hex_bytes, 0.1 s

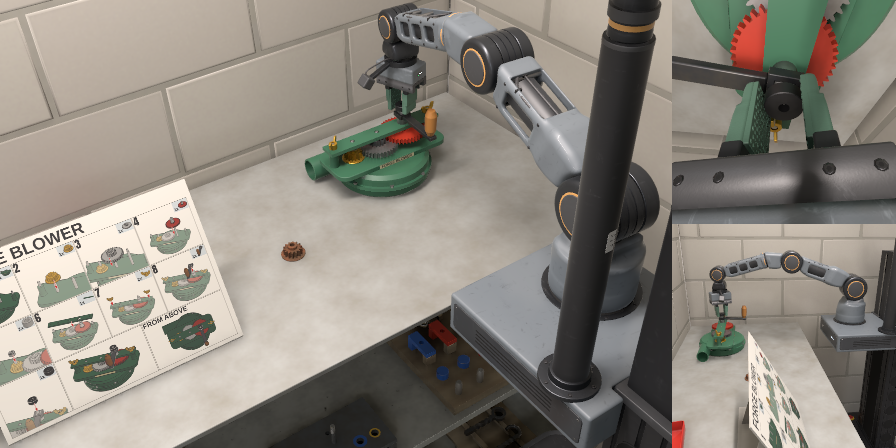R 84 855 1496, 0 100 0, -78 0 63, 28. Base. Camera 1015, -4 62 78, 100 7 0

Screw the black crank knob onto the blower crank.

80080080080B801A83FFF800800800
